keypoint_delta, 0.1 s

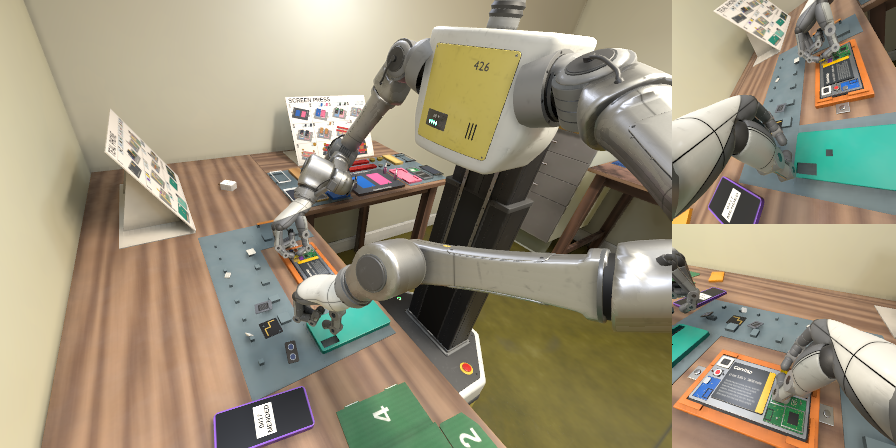R -66 500 617, 25 88 -41, -88 2 -48, 0, tips 18 40 122, 19 62 124, 7 48 73, -11 44 65. L 4 475 388, 0 100 0, 87 0 -50, 1, tips 18 -38 122, 19 -64 124, 7 -47 80, -11 -44 71. Base. Camera 528, 4 54 84, 100 -7 0

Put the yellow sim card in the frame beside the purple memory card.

R499503502502500498502500498t500503499i500497499m500500500r500500500 L500500500t500500501i499500500m500500500r500500500 B500500500
